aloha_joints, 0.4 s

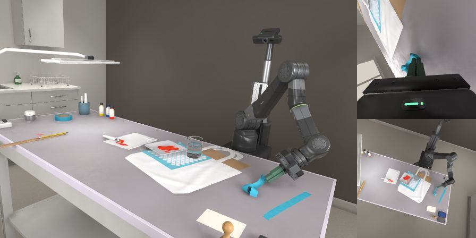R joints -53 52 86 -51 70 47, 524 282 25, 46 -60 -65, -40 52 -76, 2. Torso joints 453. Camera 1458 490 450, -79 -57 -23, -59 80 7
[-0.930, 0.902, 1.508, -0.891, 1.215, 0.812, 0.01, 0.453]

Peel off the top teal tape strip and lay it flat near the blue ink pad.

[-0.928, 0.897, 1.525, -0.899, 1.209, 0.823, 0.14, 0.453]
